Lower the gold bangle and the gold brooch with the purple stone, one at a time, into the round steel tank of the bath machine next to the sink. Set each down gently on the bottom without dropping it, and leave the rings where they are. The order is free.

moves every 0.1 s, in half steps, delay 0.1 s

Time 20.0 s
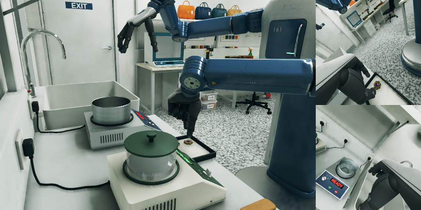C518 R479517520500600500410500457136t521485675i530648677m506649678r482650673l460647646e538495634 L531587447500600503509503400025t521466676i522401678m508438605r486443594l470444585e634519381

L509508498
L517518499
L525532501
L522534502499498502500
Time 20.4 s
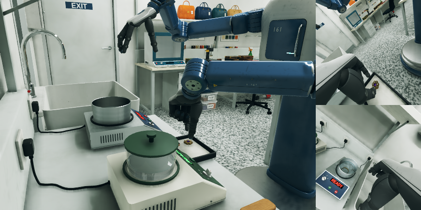C518 R479517520500600500410500457136t521485675i530648677m506649678r482650673l460647646e538495634 L532589447500600503509503400025t521466676i522401678m508438605r486443594l470444585e635520381

L516534501
L509526498
L502520499
L502518501
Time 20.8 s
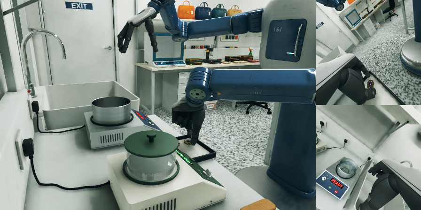C518 R479517520500600500410500457136t521485675i530648677m506649678r482650673l460647646e539495634 L535596447499600503510503401025t521466676i522401678m508438605r486443594l470444585e637524380

L501510496
L501502490
L499498481e489494503
L497498474
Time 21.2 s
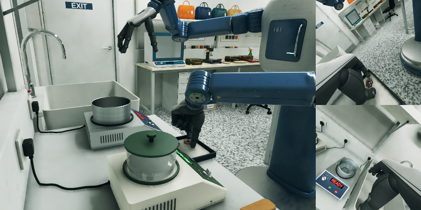C518 R479517520500600500410500457136t521485675i530648677m506649678r482650673l460647646e538495634 L534598446499600503510503401025t521466676i522401678m508438605r486443594l470444585e637525381

L496498470
L496500470
L496498472
L497498474498500499500t500500501
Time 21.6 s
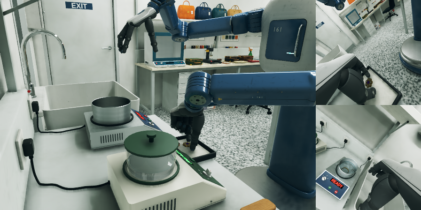C518 R479517520500600500410500457136t521485675i530648677m506649678r482650673l460647646e538495634 L533598440499600503510503401025t521465676i522401678m508438605r486443594l470444585e637524380

L501498484
hold
Lt500501500
hold
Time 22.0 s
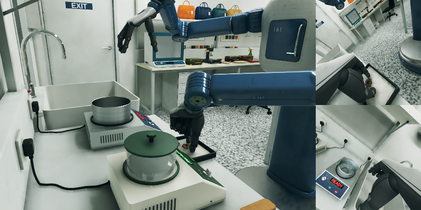C518 R479517520500600500410500457136t521485675i530648677m506649678r482650673l460647646e538495634 L533598438500600502510502401024t521464677i522401678m508438605r486443594l470444585e637523380

Lt500502500
hold
hold
L501500498t500502500
